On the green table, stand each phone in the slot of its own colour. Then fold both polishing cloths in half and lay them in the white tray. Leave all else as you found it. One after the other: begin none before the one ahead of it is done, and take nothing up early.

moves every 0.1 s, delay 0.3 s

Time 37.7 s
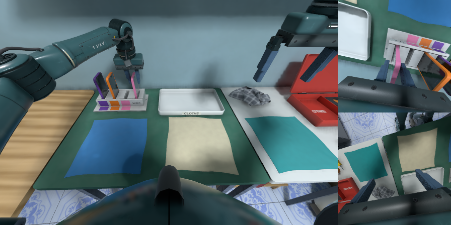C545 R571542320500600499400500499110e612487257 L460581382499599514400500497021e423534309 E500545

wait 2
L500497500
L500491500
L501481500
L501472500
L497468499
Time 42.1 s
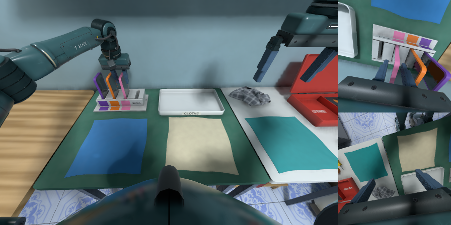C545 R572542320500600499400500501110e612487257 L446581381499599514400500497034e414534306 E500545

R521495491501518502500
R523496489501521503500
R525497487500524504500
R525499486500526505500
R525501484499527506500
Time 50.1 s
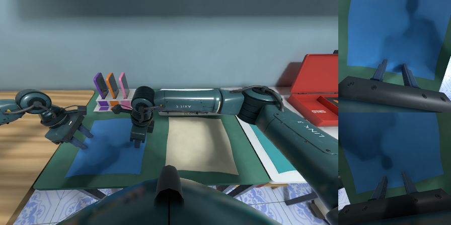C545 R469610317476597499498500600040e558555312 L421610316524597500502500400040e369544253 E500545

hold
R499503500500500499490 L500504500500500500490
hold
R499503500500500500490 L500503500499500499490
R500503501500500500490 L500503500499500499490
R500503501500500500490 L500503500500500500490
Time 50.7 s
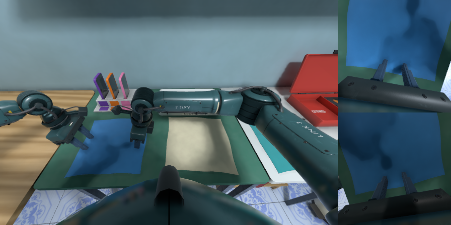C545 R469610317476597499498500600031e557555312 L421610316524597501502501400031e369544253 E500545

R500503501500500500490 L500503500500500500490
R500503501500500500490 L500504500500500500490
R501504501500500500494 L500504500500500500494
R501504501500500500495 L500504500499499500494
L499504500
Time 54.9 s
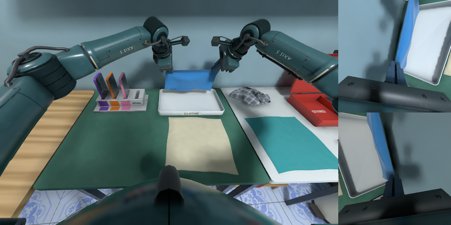C545 R551570392475580554498444583003e603542299 L504569391524580555501556417003e435535312 E500545

R499500501501501500500
R499500500
hold
hold
hold
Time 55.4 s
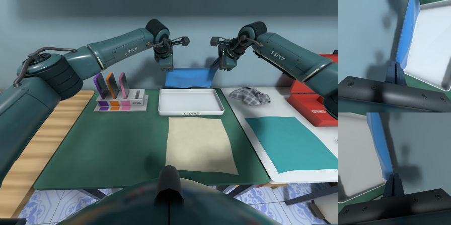C545 R552570396475579557499441581003e602542300 L504569394523579557501559419003e437535312 E500545

hold
hold
hold
hold
hold
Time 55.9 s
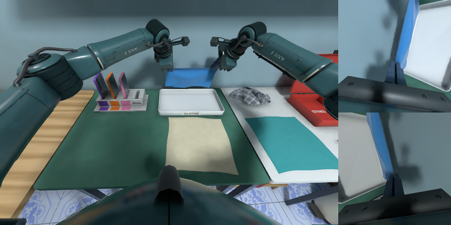C545 R552570396475579557499441581003e602542300 L504569394523579557501559419003e437535312 E500545

hold
hold
hold
hold
hold
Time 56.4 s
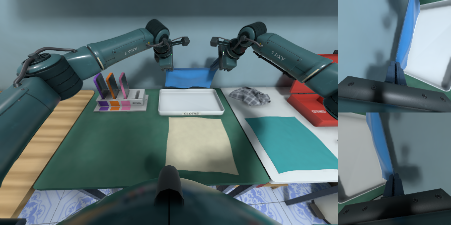C545 R552570396475579557499441581003e602542300 L504569394523579557501559419003e437535312 E500545

hold
R498510500 L496513503
R498521499 L495525503500500500500
R498528495 L495532499
R498527489 L495530492501500500500
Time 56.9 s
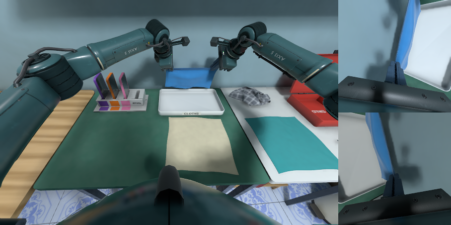C545 R551571396475578557499441581003e602543300 L504571395523579557501559419003e437536312 E500545

R499523480501500500500 L496526482
R499521472 L496524474501499501500
R499521469 L497522471501499501500
R499522469500501500500 L497524471501499501500
R499523472501500500500 L497525474501500501500
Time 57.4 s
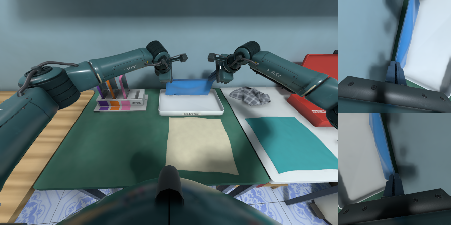C545 R551584388475578558498440580003e608549295 L504584388524578558501560420003e430543311 E500545

R499523474 L497525476501500501500
R500524476 L497526477
R500524477500501500500 L497526479
R499522480 L497524482501499501500
R499518484 L497519486
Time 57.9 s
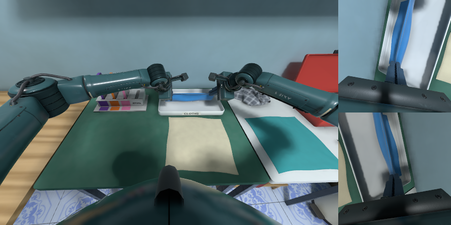C545 R551596374475577559498439579003e616554286 L504596374524577560501561421003e423549309 E500545

R500511490500500500500 L497513491
hold
hold
hold
R500500499500501500516 L497501500500500501516
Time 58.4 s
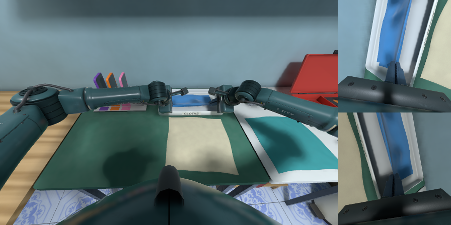C545 R551603368475576559498438579003e619556282 L504604367524576561502562422003e421553308 E500545

hold
R498500499 L499501500
hold
R499495495e503493499 L500496495
R499485487e507491494 L500486487
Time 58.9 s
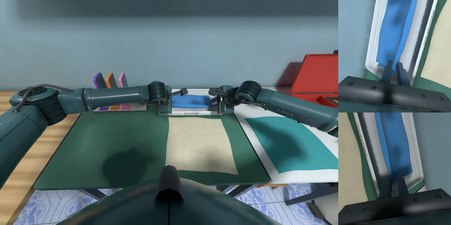C545 R551603367476576560499438579019e619556282 L504604367523576561501562422019e421553308 E500545

R500478479498500500500e509490491 L500478480498500500500
R500480474495500501500e509490490 L501479475495501500500
R501485472490501501507e507488493 L501485473490501500507
R502490470484501501500 L501490473484502500500
R502494469479502501511 L502494473479502500508
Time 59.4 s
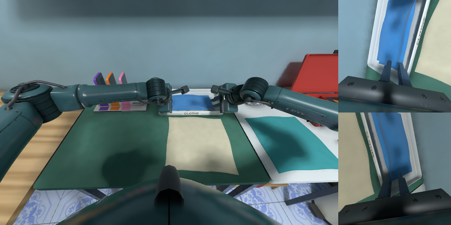C545 R551596360475578557499441581019e622552279 L504597359523578558501560420019e419549308 E500545

R502497468478502501500 L502496472478502500500
R502498468478502501506 L502498471478502500506
R502499468478502501500 L502499471478503500500
R502502469479502500504 L502502472479503500504
R502506470480502500500 L502505472481502501500
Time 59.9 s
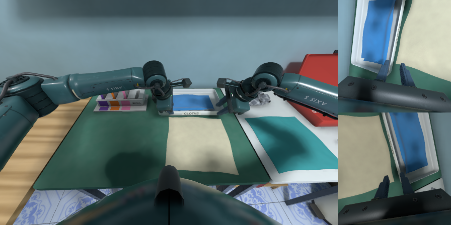C545 R553593343476593528503472596036e623547278 L504593345524593527498528404036e419546308 E500545

R502512470485501501500 L502512472486501501500
R503520469 L502521471
R503525471498500500500 L502525473498500500500
R502523479 L502523479
R501516488 L501516488
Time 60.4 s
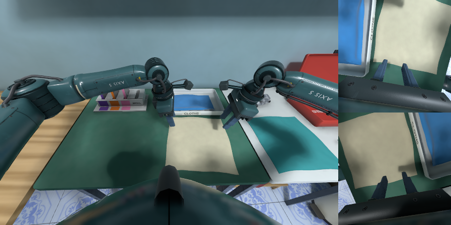C545 R555598326476597502506500600040e625548276 L505598329524597499495501400040e420550308 E500545

R500507495 L500508495
hold
R500500500
hold
hold
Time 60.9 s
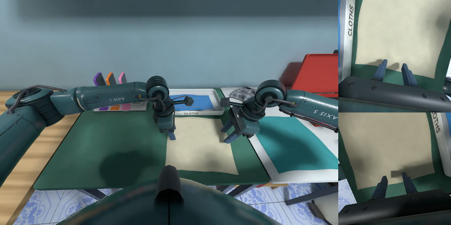C545 R555604320476597501505500600040e627550272 L506605323524597499495500400040e419554307 E500545

R499503498 L500502497
R498509495500498500500 L501507491500499500500
R497513494 L501511490500498500500
R498513496 L501512495
R499510499500499500500 L501510499
R499506500 L501506500
R499503500 L501504500
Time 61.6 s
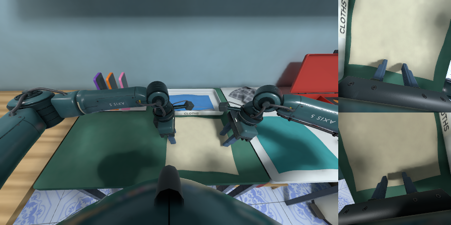C545 R554609318476597501504500600040e627551271 L506609320524597499496500400040e419556307 E500545

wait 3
L501503500
R500503500499500500490 L501503500499500500490
hold
R500503501500500500490 L500503500500500500490
R500503500500500500490 L500503499500500500490
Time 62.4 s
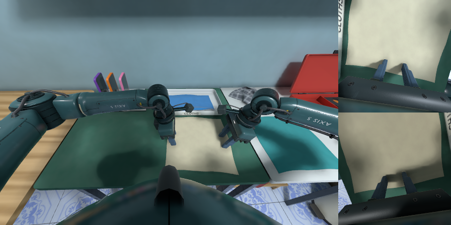C545 R554610318476597500503501600036e626552272 L506610321524597499497500400036e419556307 E500545

R500503500500500500490 L500503499499500500490
R500503501500500500490 L500503500499500500490
R500503501500500500491 L500503500500501501491
R500503501500500500494 L500504499500500501494
L500504499499500500500
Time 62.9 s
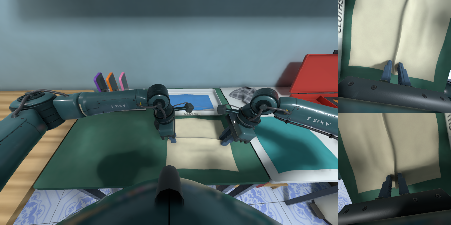C545 R554610318476597500503501600012e626552272 L506610321524597499497500400012e419556307 E500545

hold
L500504500
hold
hold
R500501500 L500502500
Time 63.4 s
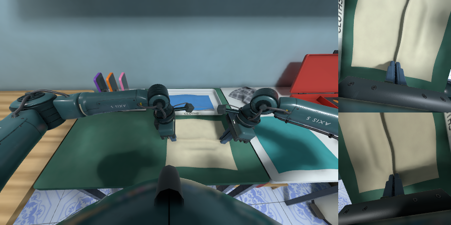C545 R554610318476597500503500600003e626552272 L506610321524597499496500400003e420556307 E500545

R500499500 L500500500
R500497500500500500495 L500498500
R500493500 L500493500
R500483500500501500500 L500483500
R500473500 L500473500
R500461500501501500500 L500462499501501500500
R500453499 L501453500
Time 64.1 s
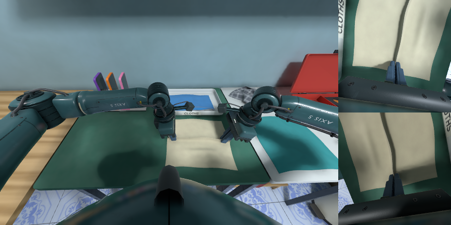C545 R554606318476597500503501600003e627551271 L506606320524597499496500400003e419554307 E500545

R500447499502501500500 L500447500502500500500
R500446502503500500500 L500446501503500500500
R499449510505500500500 L500449509505500500500
R499456522506500500500 L500455521506500500500
R499470539510499500500e490489518 L499470537509499500500
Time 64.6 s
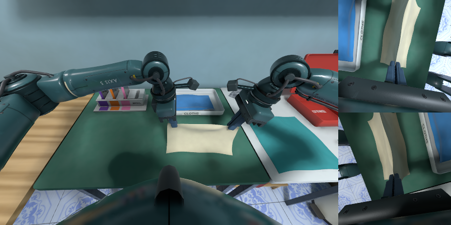C545 R554581318476597504505497600002e627544273 L506582321524597502496503400003e420542309 E500545

R499483552513498499500e489493518 L498484549513499500500
R498494558515498499500 L497495555514498500500
R498500559514499500500 L497500556514498500500
R499503559514499500500 L498502557513498500500
R499503560514499499500 L498502557513499499500
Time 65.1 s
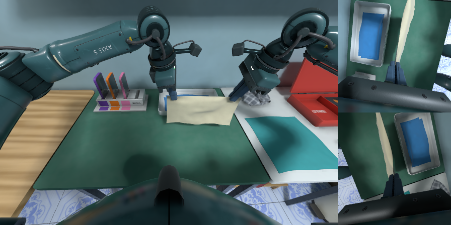C545 R553567340476595521502478598002e621539282 L506567341524595521497522402003e423533309 E500545

R499503560514499499500 L497503557514499499500
R499503558513499500500 L497503556514498500500
R500503553512499500500 L498503550512498500500
R500503546511499499500 L498503544510499500500
R500503539510499499500 L498503538509499500500
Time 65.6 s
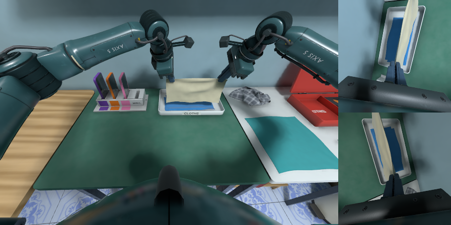C545 R552568371475587542500457590002e612542292 L504568371523587543500544410003e428534311 E500545

R501503533508500500500 L498503533508500500500
R502504528506501500500 L499503528506500500500
R501503523505501500500 L499503523505500500500
R501503513504500499500 L499503513
R501502504
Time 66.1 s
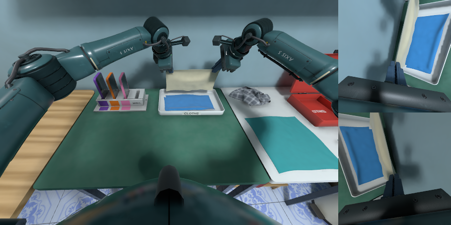C545 R551569391475580554499444583002e604543299 L504569390523580555501556417003e435536312 E500545

hold
hold
hold
hold
R501500500
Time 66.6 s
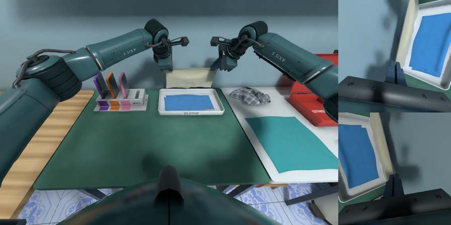C545 R551569394475579557499441581002e602544300 L504569393523579557501558419003e436536312 E500545

hold
hold
hold
hold
hold
